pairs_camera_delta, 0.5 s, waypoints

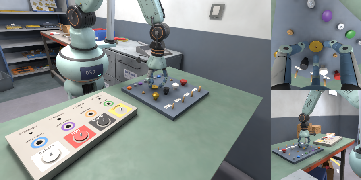R 98 -32 777, -4 88 47, 70 -31 64, 46, tips 0 -30 147, 28 16 147, -27 16 146. Base. Camera 383, 4 -88 -47

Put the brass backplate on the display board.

position x=-1 y=+13 z=+7 rotation rx=-0.1 ry=+0.3 rz=+0.3 grip=-25 thumb thumb_x=+0 thumb_y=+10 thumb_z=-2 index index_x=-10 index_y=-5 index_z=-2 middle middle_x=+8 middle_y=-5 middle_z=-2 | base forward=-1 left=+0 turn_left=+0.0
